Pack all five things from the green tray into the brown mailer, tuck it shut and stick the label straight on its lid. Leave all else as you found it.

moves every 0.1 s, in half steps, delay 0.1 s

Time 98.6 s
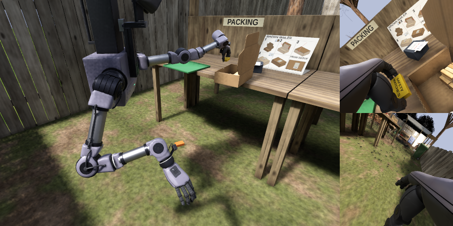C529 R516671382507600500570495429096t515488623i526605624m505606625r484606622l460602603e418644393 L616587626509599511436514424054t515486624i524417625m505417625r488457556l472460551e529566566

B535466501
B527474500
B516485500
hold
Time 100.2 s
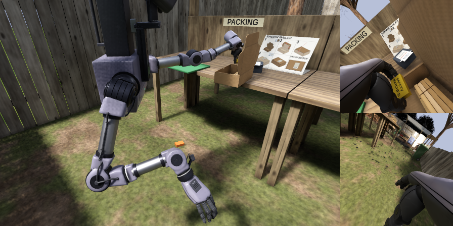C529 R531671367507600500571495429096t515488623i526605624m505606625r484606622l460602603e430644381 L630590612509599511436514424054t515486624i524417625m505417625r488457556l472460551e540572554

L500582500
L500580500
L501572503
L499558502
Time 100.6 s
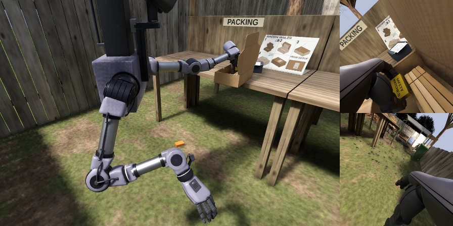C529 R530671367507600500571495429096t515488623i526605624m505606625r484606622l460602603e430644381 L630608612509599511436514424054t515486624i524417625m505417625r488457556l472460551e538585555

L500540500
L501520498
Li501503500m500507498
hold
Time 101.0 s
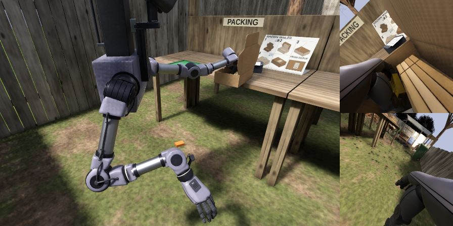C529 R530671367507600500571495429096t515488623i526605624m505606625r484606622l460602603e430644381 L630614612509599511436514424053t515486624i524418625m505417625r488457556l472460551e537588555

L500502500
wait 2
Lt500495500i500502500m500503499
Lt500499500i500500501m500500501
Lt500501500i500499500m500499500
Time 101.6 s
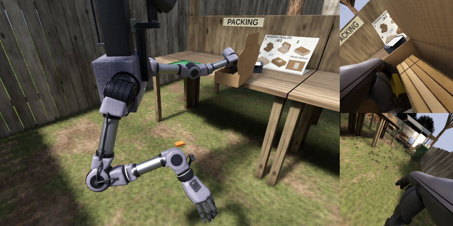C529 R530671367507600500571495429096t515488623i526605624m505606625r484606622l460602603e430644381 L630614612509599510436514424054t515486624i524418625m505417625r488457556l472460551e537588555

hold
Lt500501500i500499500m500499500
Lt500501500i500498500m500499500
Lt500503500i500497500m500497500
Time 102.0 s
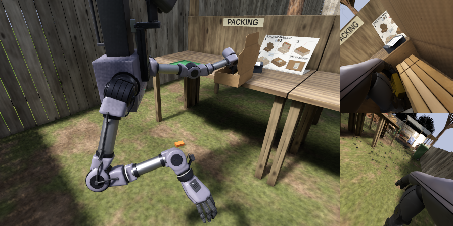C529 R530671367507600500571495429096t515488623i526605624m505606625r484606622l460602603e430644381 L630615612509599511436514424057t515488624i524416625m505415625r488457556l472460551e537588555

Li500499500
hold
Lm500498500
L500486500
